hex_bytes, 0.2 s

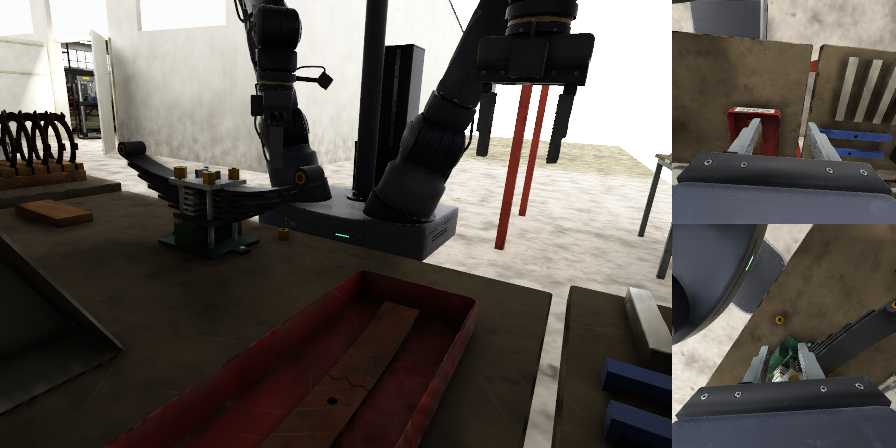R -107 98 753, 0 100 0, 20 0 -98, 40. L 215 36 480, 0 100 0, 86 0 -52, 66. Base. Camera 258, 1 28 96, 100 -5 0

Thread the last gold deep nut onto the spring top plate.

86B7DCA0C7F67F232FA23800800800800800800669800800800
